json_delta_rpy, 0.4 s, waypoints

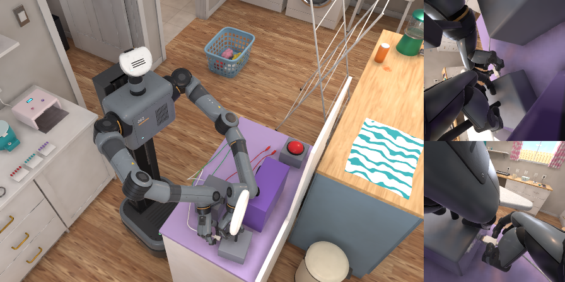R 606 -122 882, 41 15 -90, 38 -92 2, 6, tips 27 30 108, 25 59 110, 6 44 65, -13 40 58. L 680 -78 943, 68 -6 -73, 50 77 40, 15, tips 17 -24 107, 26 -68 109, 6 -44 75, -13 -40 67. Base. Camera 1042 -640 2421, -42 47 -78, 74 67 1

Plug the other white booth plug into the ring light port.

{"right": {"position": {"x": 6.1, "y": 1.2, "z": -1.0}, "rotation": {"roll": 0.0, "pitch": 0.1, "yaw": 0.0}, "grip": 0.00, "thumb": {"thumb_x": 2.9, "thumb_y": 24.3, "thumb_z": -13.3}, "index": {"index_x": -1.9, "index_y": -22.7, "index_z": -16.8}, "middle": {"middle_x": 0.0, "middle_y": 0.0, "middle_z": -0.1}, "ring": {"ring_x": 0.1, "ring_y": 0.0, "ring_z": -0.1}}, "left": {"position": {"x": 0.7, "y": 0.4, "z": -10.9}, "rotation": {"roll": 1.1, "pitch": -0.6, "yaw": 0.0}, "grip": 0.21, "thumb": {"thumb_x": -0.1, "thumb_y": 0.1, "thumb_z": 0.0}, "index": {"index_x": 1.0, "index_y": -12.0, "index_z": 2.0}, "middle": {"middle_x": 0.0, "middle_y": 0.0, "middle_z": 0.1}, "ring": {"ring_x": 0.4, "ring_y": -0.1, "ring_z": 0.6}}}
